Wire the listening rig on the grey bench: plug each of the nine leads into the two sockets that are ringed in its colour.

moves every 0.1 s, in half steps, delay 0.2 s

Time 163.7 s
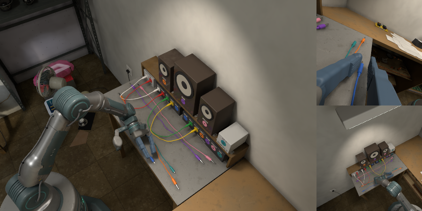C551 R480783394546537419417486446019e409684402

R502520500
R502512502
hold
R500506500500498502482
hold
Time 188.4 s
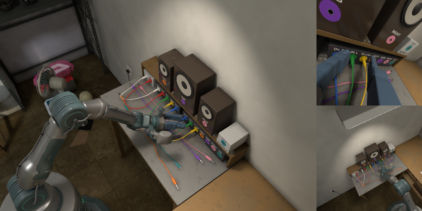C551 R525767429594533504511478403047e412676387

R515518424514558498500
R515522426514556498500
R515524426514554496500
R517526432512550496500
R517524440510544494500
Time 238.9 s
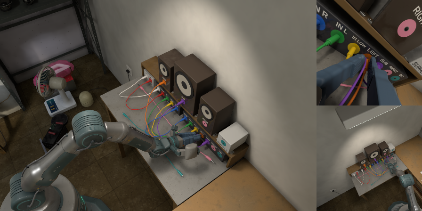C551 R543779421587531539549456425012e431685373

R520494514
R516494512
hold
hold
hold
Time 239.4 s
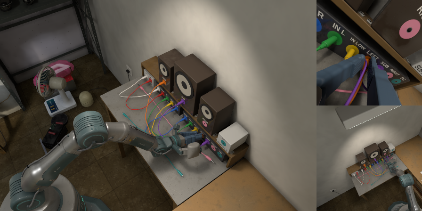C551 R545779422586531540550456425012e432687374

R514494512
R516494512
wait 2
R508492506
R500490502502500496510
R498490500502500498509
hold
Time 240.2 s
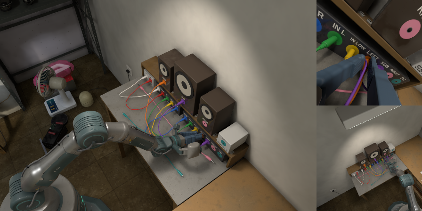C551 R545779422586531539550456425012e432687374

R498492500500498498500
R496496500
hold
hold
hold
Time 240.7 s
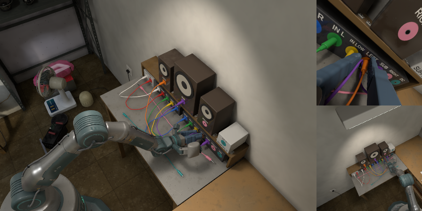C551 R545779423586530540550456425021e431686374

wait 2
R498496498
R490490494
R482482490
R476474486
R474468484
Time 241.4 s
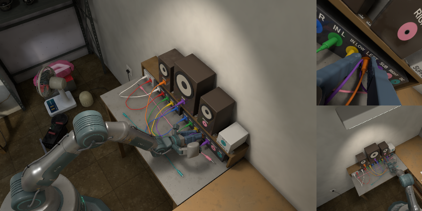C551 R544778422586530540550456425021e431685373

R474466482
R476464480
R478464480
R478464480
R482468482
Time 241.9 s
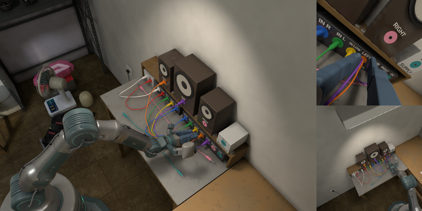C551 R538770418587530540550456425021e424678370

R486474486
R492486494
R496494498
hold
hold
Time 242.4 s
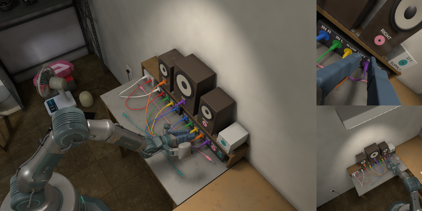C551 R534764414587530540550456425021e419672367

hold
hold
hold
R504498492502506502500
R510498484504514504500
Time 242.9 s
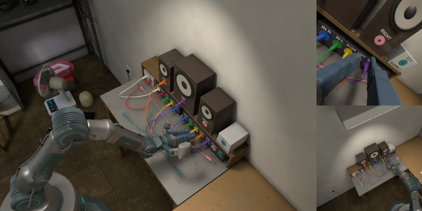C551 R534764414587530540550456425021e419672367

R516502472508528506500
R525510460512540508500
R533530455516548510500
R539550457516550508479
R544572473512540506500
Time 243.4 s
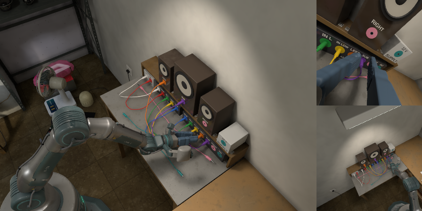C551 R538765408591532525536463414021e419673369

R544584491508528504500
R534570503506514502500
R520546506
R510530504
R506530504498500500500
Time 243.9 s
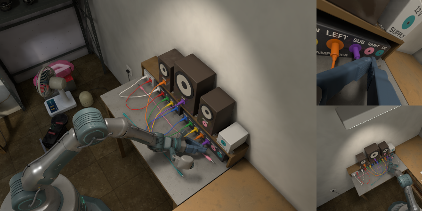C551 R549783403593536500510474404000e431688377

R506528506
R502522506496500504500
R492520498496504516500
R480518490494508526500
R466510481494506522500
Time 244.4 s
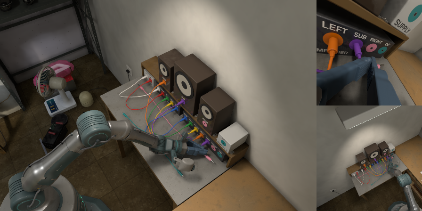C551 R550786403593536500509476403000e433691378

R456506475496502514500
R453504469498502508500
R457502469
R500498500500500500510
R502496498500500500505
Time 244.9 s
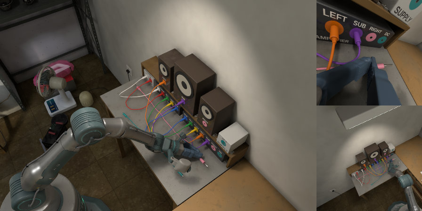C551 R542788399587549496510475404000e429684376

hold
hold
hold
hold
R494482498
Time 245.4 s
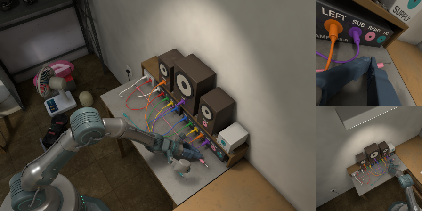C551 R543788398587549496510474404000e429684376

R490464494
R486440492
R484426488502504500540
R484438482504518496540
R486462480508534494540
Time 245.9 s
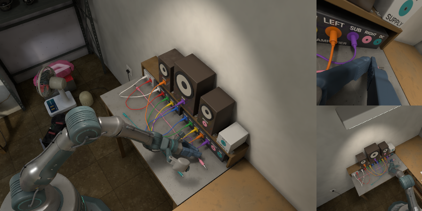C551 R541781398587549496510474404000e425680374

R494484480510548490527
R498496480510554488500
R498506480510558486500
R500508478508558486500
R502516478506552486500
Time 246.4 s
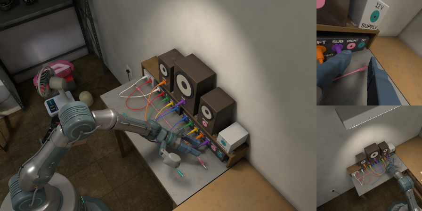C551 R539772393585544471476483404043e422679379

R506520476504546488500
R510522480502530492500
R510520484500514494500
R506512488
hold
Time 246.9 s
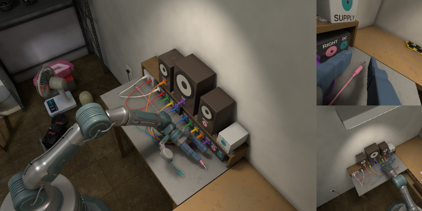C551 R541777387569539439436492423043e430694388

hold
hold
R502506500500498500486
R504518502500496500500
R504528502500494500500
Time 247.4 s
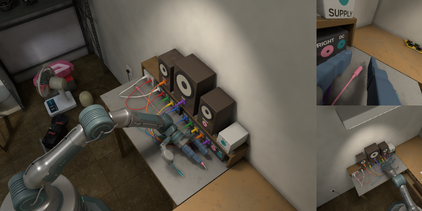C551 R542779386569537438435493424043e432696388

R502530500500494500500
R500526498
R498522498
R500516500
R502510502
